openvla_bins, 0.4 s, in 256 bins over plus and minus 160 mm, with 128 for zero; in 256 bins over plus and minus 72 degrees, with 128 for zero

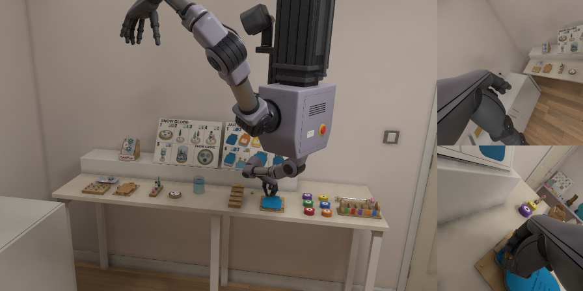R 295 282 2153, -2 96 29, 99 -2 13, 9, tips 14 34 124, 21 59 126, 5 58 125, -12 43 56, -28 40 51. L -235 -340 1198, -2 96 29, 74 21 -64, 96, tips 15 12 123, 26 -105 124, 5 -106 125, -16 -106 122, -40 -102 103. Base. Camera 1783, 2 -96 -29

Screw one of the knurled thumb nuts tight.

128 128 128 128 128 127 43 127 120 129 128 134 129 128 133 129 128 128 128 128 128 128 128 128 128 128 128 128 255 128 128 128 128 128 128 128 128 128 128 128 128 128 128 128 128 128 128
